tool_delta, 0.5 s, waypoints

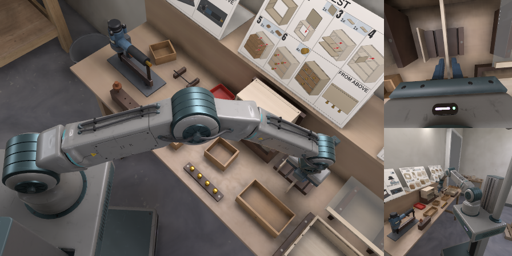R 374 944 396, 13 98 12, 69 0 -72, 17. Base. Camera 1030, 3 86 51, 100 -4 0

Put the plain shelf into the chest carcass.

R502500490501499499483 B500500500
